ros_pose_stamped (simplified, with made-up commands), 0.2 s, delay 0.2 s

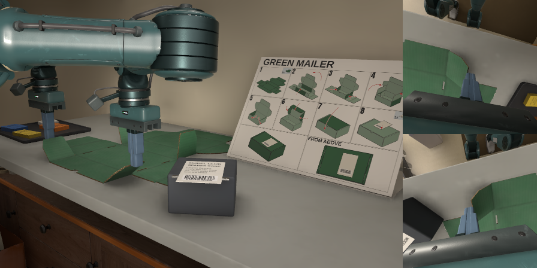R 375 -202 917, 0 -1 -100, -1 100 -1, 0. L 369 162 918, 0 1 -100, -2 100 1, 0. Base. Camera -121 -818 1159, 73 64 -23, 66 -75 0
right_pose: {position: {x: 0.3746, y: -0.2021, z: 0.9167}, orientation: {x: 0.004, y: -1.000, z: 0.007, w: 0.003}}
right_gripper: {position: 0.0000}
left_pose: {position: {x: 0.3686, y: 0.1618, z: 0.9175}, orientation: {x: -0.008, y: 1.000, z: 0.003, w: 0.000}}
left_gripper: {position: 0.0000}
base: {forward: 0.0000, left: 0.0000, turn_left: 0.000}

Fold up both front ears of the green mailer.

right_pose: {position: {x: 0.3734, y: -0.1669, z: 0.9275}, orientation: {x: 0.007, y: -1.000, z: -0.004, w: 0.002}}
left_pose: {position: {x: 0.3682, y: 0.1258, z: 0.9282}, orientation: {x: -0.007, y: 1.000, z: -0.008, w: -0.001}}
left_gripper: {position: 0.0004}
base: {forward: -0.0001, left: 0.0001, turn_left: 0.000}
